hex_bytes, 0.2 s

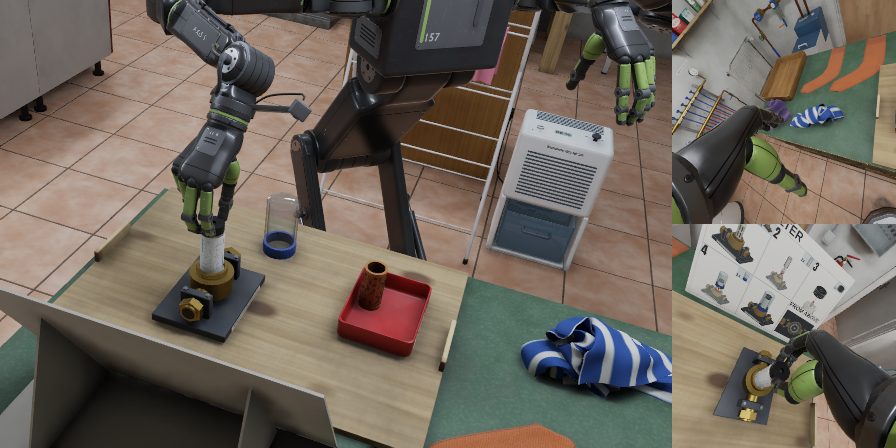R -103 609 844, 4 100 -1, -45 1 -89, 25, tips 17 28 124, 24 68 125, 6 68 125, -10 42 56, -22 42 51. L 456 414 989, 0 100 0, -43 0 90, 96, tips 15 12 123, 21 -106 124, 4 -106 125, -13 -107 122, -28 -104 102. Base. Camera 777, 7 57 82, 99 -12 0

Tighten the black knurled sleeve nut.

7FD8108107F980CD1CE5C800800800800800800800800800800800800800800800800800800800800800000800800800800800800800800800800800800800800800800800800
